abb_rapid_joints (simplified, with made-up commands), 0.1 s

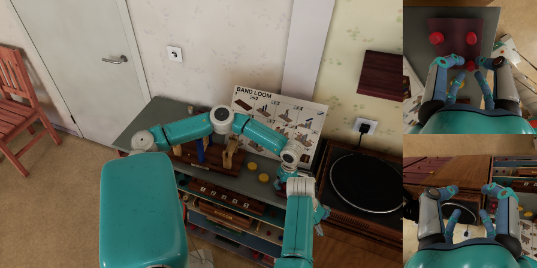R joints 118 55 -89 94 101 -81 -30, 536 -161 242, 33 -1 -95, -5 100 -3, 58, tips 0 -36 123, 36 0 123, 0 36 123, -36 0 123. L joints 100 29 -91 60 -74 80 -34, 577 93 63, 0 0 -100, 12 -99 0, 32, tips 0 23 123, 22 0 123, 0 -22 123, -22 0 123. Torso joints 324. Base. Camera 170 -534 1125, 9 69 -72, 97 -22 -8
T_ROB_R: MoveAbsJ [117.8,55.0,-88.5,93.9,101.1,-80.8,-30.3], v10, fine, tool0;
T_ROB_R: g_MoveTo 57.9;
T_ROB_R: Set_thumb [0.0,-35.6,123.0];
T_ROB_R: Set_index [35.9,0.0,123.3];
T_ROB_R: Set_middle [0.0,35.7,123.0];
T_ROB_R: Set_ring [-35.6,0.0,123.4];
T_ROB_L: MoveAbsJ [100.4,28.5,-90.7,59.8,-74.1,80.4,-33.9], v10, fine, tool0;
T_ROB_L: g_MoveTo 31.6;
T_ROB_L: Set_thumb [0.0,22.5,123.1];
T_ROB_L: Set_index [22.4,0.0,122.6];
T_ROB_L: Set_middle [0.0,-22.5,123.1];
T_ROB_L: Set_ring [-22.1,0.0,123.2];
Set_torso [323.8];
Set_base [0.0,0.0,0.0];

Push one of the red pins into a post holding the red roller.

T_ROB_R: g_MoveTo 57.7;
T_ROB_R: Set_thumb [0.0,-36.0,123.4];
T_ROB_R: Set_index [35.6,0.0,123.2];
T_ROB_R: Set_middle [0.0,35.8,122.8];
T_ROB_R: Set_ring [-35.8,0.0,123.4];
T_ROB_L: MoveAbsJ [100.4,28.5,-90.7,59.9,-74.1,80.4,-33.8], v10, fine, tool0;
T_ROB_L: g_MoveTo 29.4;
T_ROB_L: Set_thumb [0.0,19.5,123.1];
T_ROB_L: Set_index [20.0,0.0,123.1];
T_ROB_L: Set_middle [0.0,-19.5,123.1];
T_ROB_L: Set_ring [-19.3,0.0,123.3];
